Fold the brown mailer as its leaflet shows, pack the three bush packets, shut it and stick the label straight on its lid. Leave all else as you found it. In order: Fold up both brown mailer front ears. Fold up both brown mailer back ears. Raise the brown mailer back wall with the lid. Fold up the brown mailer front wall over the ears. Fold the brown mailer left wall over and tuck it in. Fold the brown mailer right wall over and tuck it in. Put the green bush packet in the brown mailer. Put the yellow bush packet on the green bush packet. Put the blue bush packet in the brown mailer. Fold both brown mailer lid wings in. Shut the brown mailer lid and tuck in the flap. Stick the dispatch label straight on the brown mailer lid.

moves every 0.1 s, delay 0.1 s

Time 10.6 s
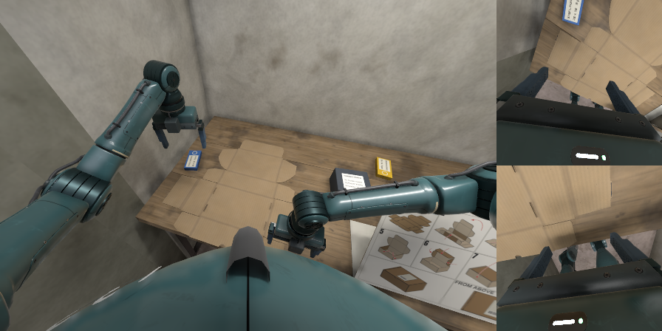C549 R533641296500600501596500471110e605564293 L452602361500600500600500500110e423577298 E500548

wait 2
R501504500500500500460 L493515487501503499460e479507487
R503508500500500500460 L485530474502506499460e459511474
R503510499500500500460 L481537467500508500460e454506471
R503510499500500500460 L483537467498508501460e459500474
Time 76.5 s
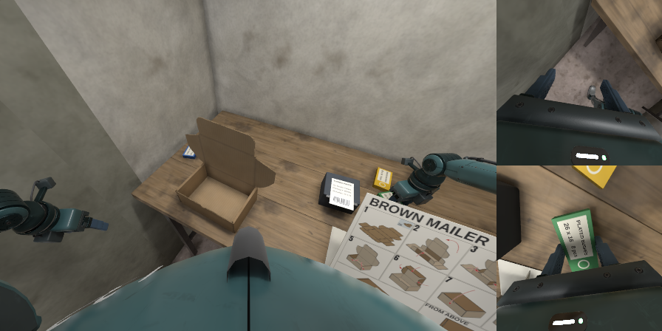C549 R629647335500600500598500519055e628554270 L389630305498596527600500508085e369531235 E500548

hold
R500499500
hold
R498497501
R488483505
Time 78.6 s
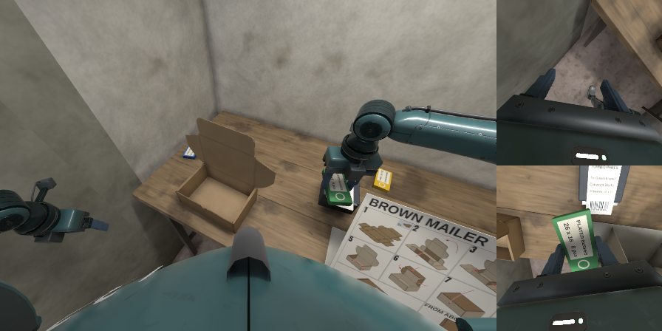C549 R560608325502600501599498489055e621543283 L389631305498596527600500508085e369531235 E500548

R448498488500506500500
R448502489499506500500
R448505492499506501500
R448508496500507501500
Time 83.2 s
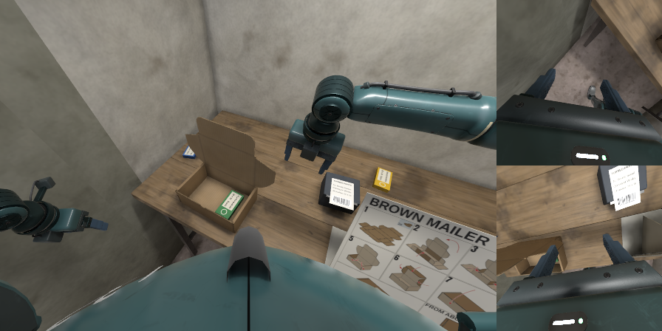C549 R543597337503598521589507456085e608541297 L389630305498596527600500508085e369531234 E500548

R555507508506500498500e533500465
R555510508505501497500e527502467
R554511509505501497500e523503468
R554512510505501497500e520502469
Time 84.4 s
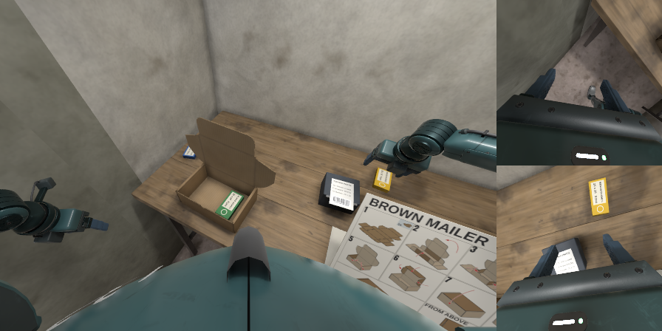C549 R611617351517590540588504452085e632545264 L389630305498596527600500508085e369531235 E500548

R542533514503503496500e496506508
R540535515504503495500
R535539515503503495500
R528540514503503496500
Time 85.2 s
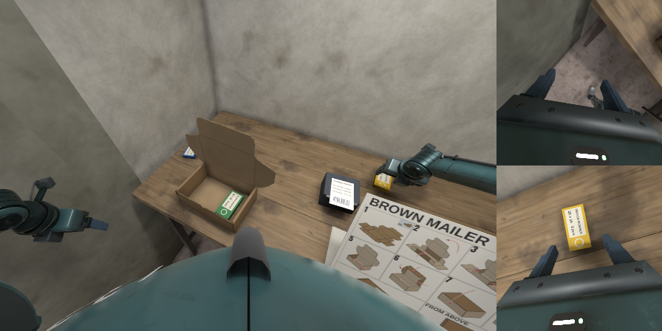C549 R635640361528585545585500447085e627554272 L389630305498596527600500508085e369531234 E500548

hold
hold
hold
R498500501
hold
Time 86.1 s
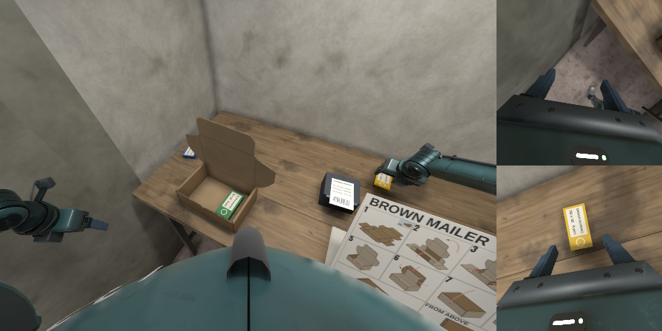C549 R635641362528585545585500447085e627554273 L389630305498596527600500508085e369531235 E500548

R509533517
R507528514
R506520509
R504513506
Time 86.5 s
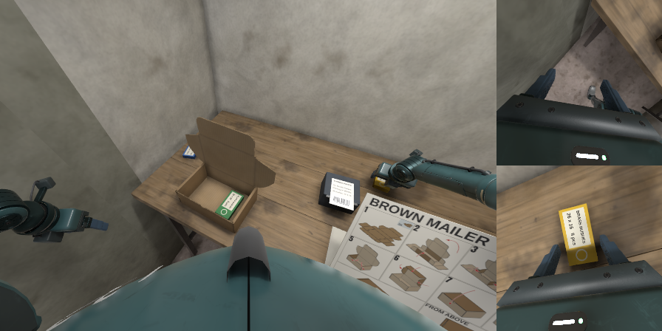C549 R638653368528585545585500447074e618563281 L389630305498596527600500508085e369531234 E500548

R502507504
hold
hold
R500499500500499499470
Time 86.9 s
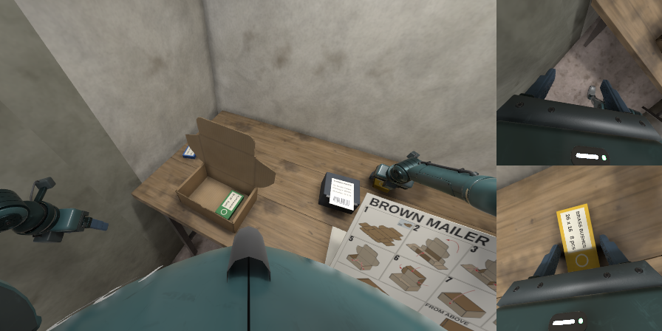C549 R639656369528585545585500447074e615566283 L389630305498596527600500508085e369531234 E500548

hold
R500500500500500500500
hold
hold
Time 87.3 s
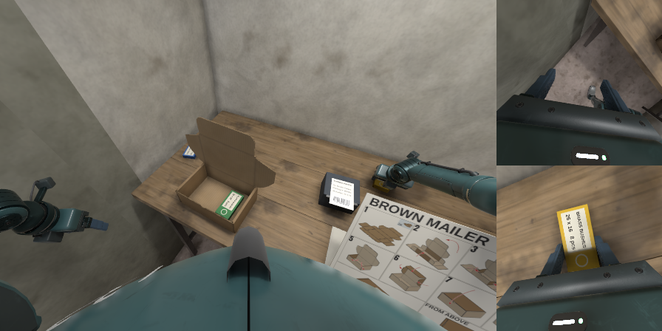C549 R639656370528585545585500447056e615566283 L389630305498596527600500508085e369531234 E500548

hold
R500499500
R500491500
R500481500e510484496
R501475500
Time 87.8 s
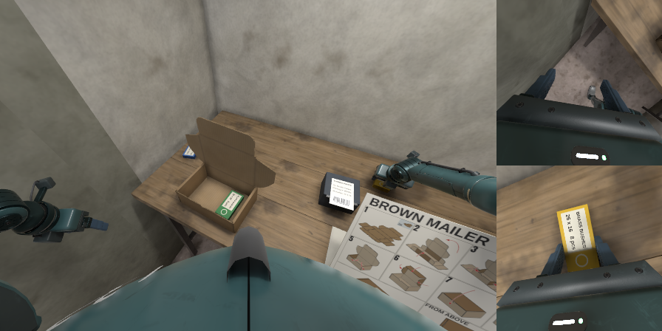C549 R638655369528585545585500447055e615565283 L389630304498596527600500508085e369531234 E500548

R500477500
R500486500
hold
hold
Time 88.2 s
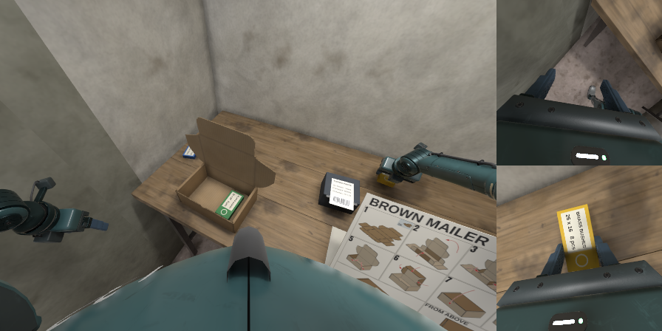C549 R639646369528585545585500447055e620559281 L389630305498596527600500508085e369531235 E500548

hold
R486484502
R471469502
R461464499500500500500
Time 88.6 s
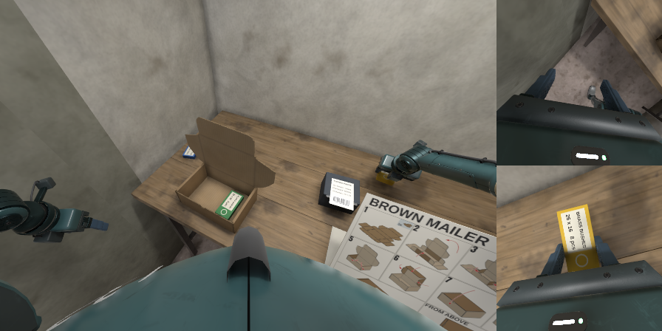C549 R635642370528585545585500447055e620558280 L389630304498596527600500508085e368531234 E500548

R456470493499500501500
R455476488498500501500e505485498
R454479484497500502500e503487500
R454480482496500502500
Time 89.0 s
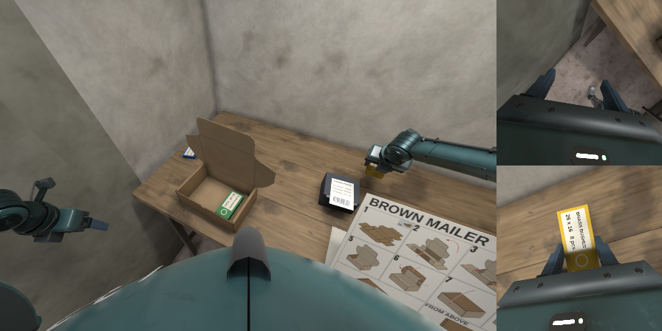C549 R616630366527586543585499447055e624551278 L389630305498596527600500508085e368531234 E500548

R454482480496500502500
R454484478496500501500
R454486476497500501500
R453487475497500501500
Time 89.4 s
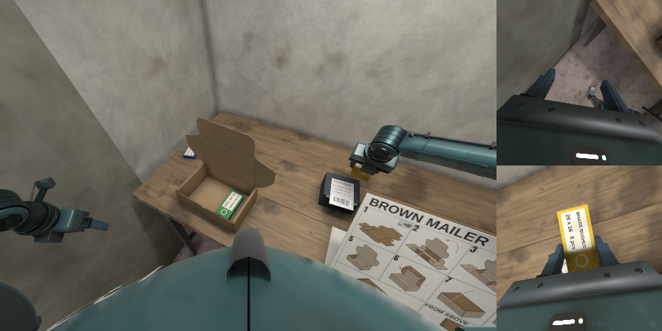C549 R597623356526589538585498447055e625548278 L389630305498596527600500508085e369531235 E500548

R454488475497500501500e494496510
R454489475497500501500
R454491474497500501500
R453493474498500501500
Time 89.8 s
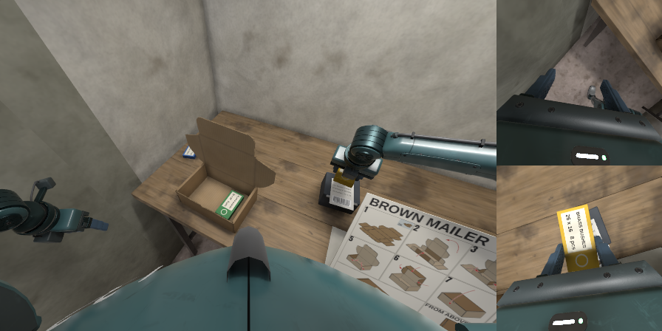C549 R578618345524590535585497447055e622547281 L389630304498596527600500508085e369531234 E500548

R454494474499500501500
R454495475499500501500e481502521
R453496475
R453497476
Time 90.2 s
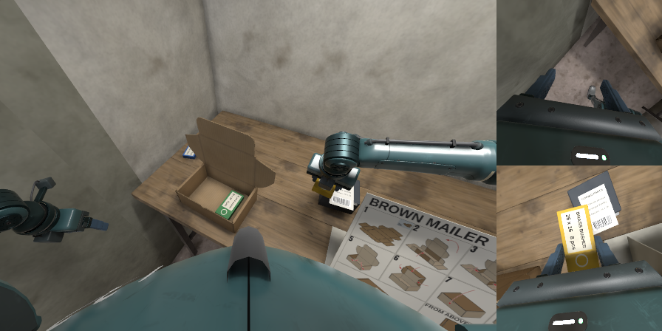C549 R558616334523591533585497447055e616549289 L389630305498596527600500508085e369531235 E500548

R453498477500499500500
R452500479e462508526
R451502481
R451503484501500500500
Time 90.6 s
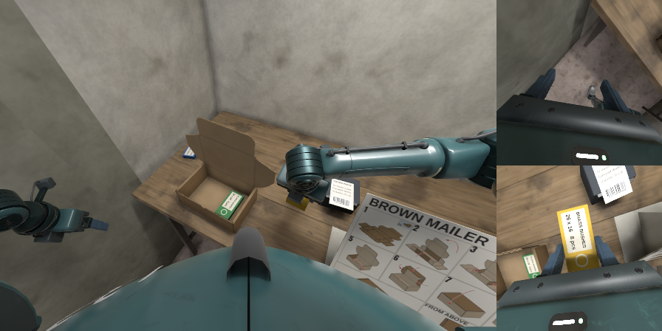C549 R537615324523591534585497448055e601552300 L389630305498596527600500508085e368531235 E500548

R450504486501499500500
R449506491502499500500
R449507496502499499500e446509512
R449510503502499499500e446507508
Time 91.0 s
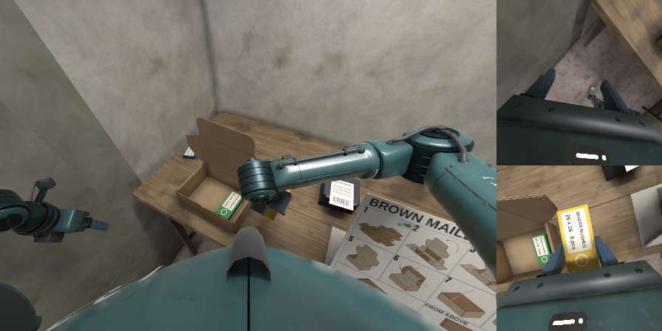C549 R516618319524590536586498448055e580558308 L389630305498596527600500508085e369531235 E500548

R451512510503499499500e449506504
R455515517503499500500
R458517524503499500500
R464521530504499499500
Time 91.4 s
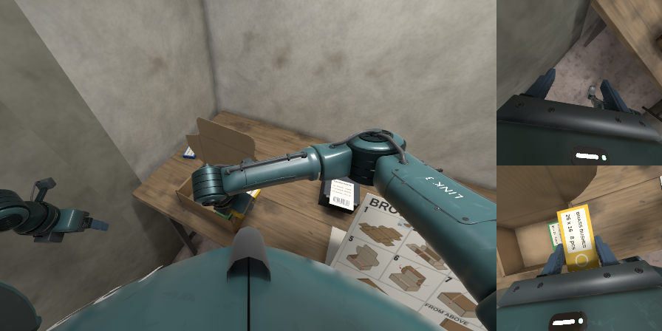C549 R495623324525588539586498449055e558561309 L389630304498596527600500508085e369531235 E500548

R471526533504499499500
R482536527504499499500
R491542519504499499500e479517488
R497541509e486517489
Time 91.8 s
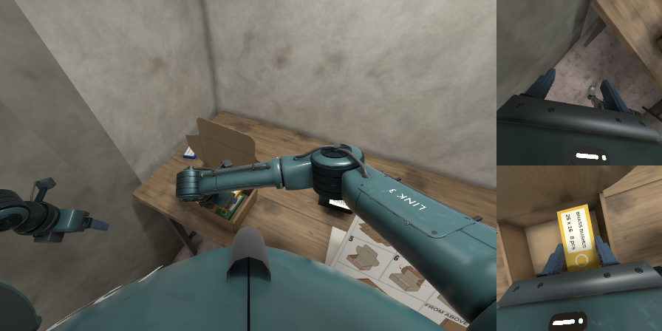C549 R484636336527586544586499450055e542567305 L389630305498596527600500508085e369531234 E500548

R500534503e492515491
R502526500
R501517500500499500512
R501509500
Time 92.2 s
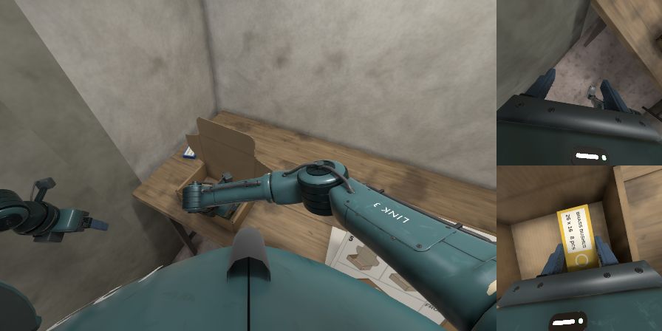C549 R483649337526585546587500450055e538573301 L389630305498596527600500508085e369531234 E500548

hold
hold
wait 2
R500497501
R500483501
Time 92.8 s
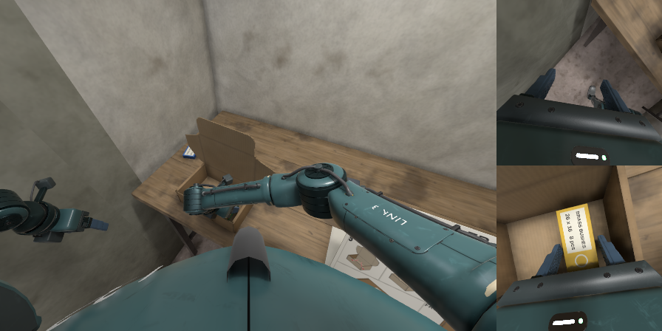C549 R483651337526585546587500451067e537574300 L389630305498596527600500508085e369531235 E500548

R500467500500500500483
R503456496499499501500e516477515
R509454492498497501500e523474516
R519463482495492502500
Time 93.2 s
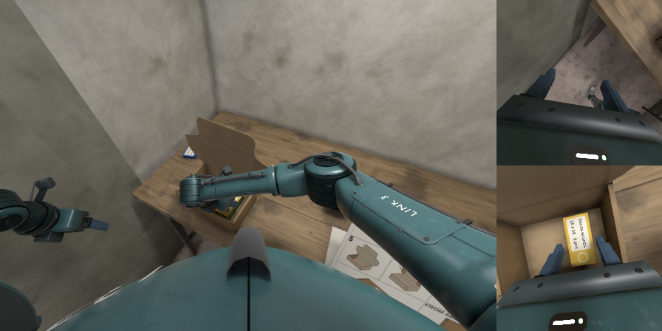C549 R484639337525585546587500451056e541568304 L389630305498596527600500508085e369531235 E500548

R529476471492488502500
R535484466491486502500
R537488464490486503500
R537490464490486503500e552491498
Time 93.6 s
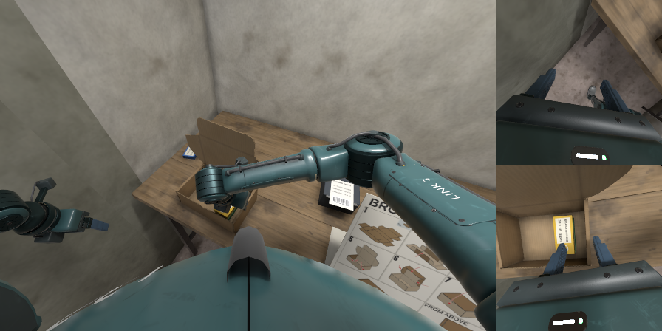C549 R495627326516590540594499466050e560562309 L389631305498596527600500508085e368531235 E500548

R537491463490486503500e549488495
R537491462490486502500
R535491465491486502500
R522495478494491501500
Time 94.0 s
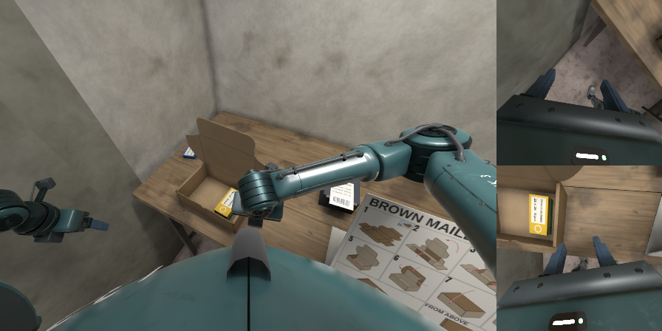C549 R511622310504596529599499487050e582557307 L389630305498596527600500508085e369531235 E500548

R508499492
hold
hold
hold
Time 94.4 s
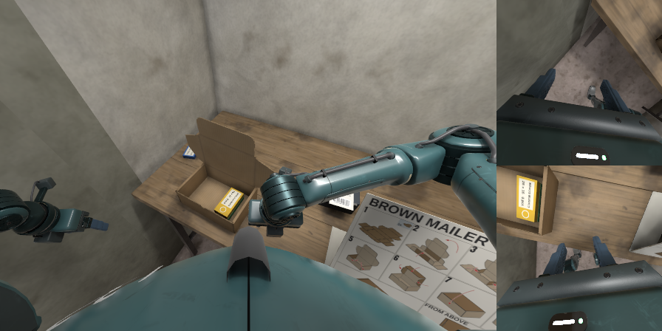C549 R517621305501597525600500495050e589556305 L389630305498596527600500508085e369531235 E500548

hold
R501501500
R501501499
hold
